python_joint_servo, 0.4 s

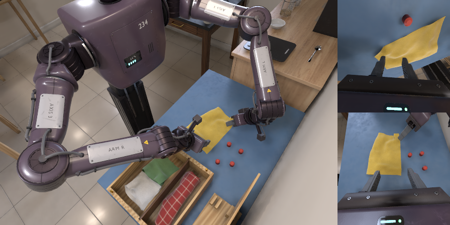R joints 83 40 -112 110 -31 5 60, 390 23 165, -6 64 -77, 100 9 0, 68. L joints 83 23 -125 64 -76 32 -81, 422 221 77, -52 -3 -85, -41 -87 28, 41. Torso joints 821. Base. Camera 651 -292 901, -48 34 -80, 69 72 -10
right.servo_j([1.445, 0.692, -1.963, 1.926, -0.540, 0.083, 1.050])
right.gripper.move(0.068)
left.servo_j([1.445, 0.407, -2.187, 1.126, -1.318, 0.554, -1.419])
left.gripper.move(0.041)
torso.move(0.821)
base.move(0.000, 0.000, 0.000)

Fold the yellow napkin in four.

right.servo_j([1.398, 0.843, -1.947, 1.970, -0.407, 0.225, 0.955])
right.gripper.move(0.079)
left.servo_j([1.426, 0.281, -2.252, 0.983, -1.341, 0.679, -1.199])
left.gripper.move(0.045)
